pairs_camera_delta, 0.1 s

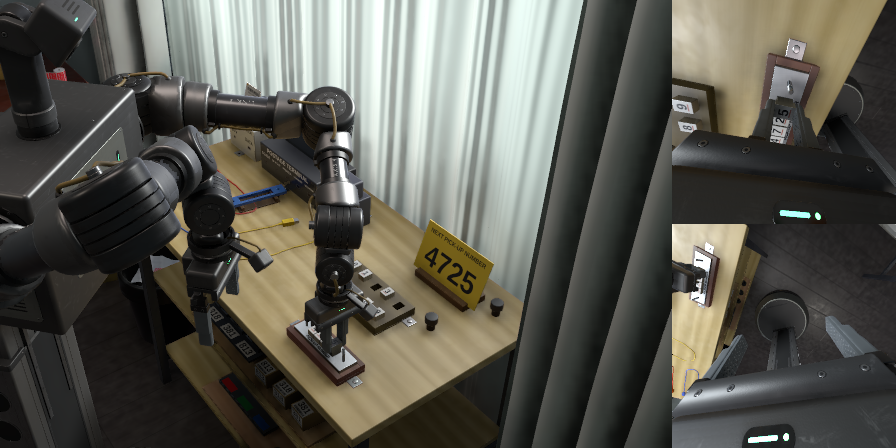R -183 138 1226, 0 81 59, -22 57 -79, 110. L -4 237 1562, -1 81 59, -80 34 -48, 25. Base. Camera 1164, 0 -81 -59

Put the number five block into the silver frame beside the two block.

R: position x=+0 y=+0 z=+0 | L: position x=+0 y=+9 z=+6 rotation rx=+0.0 ry=+0.0 rz=-0.1 grip=-25 | base forward=+0 left=+0 turn_left=+0.0
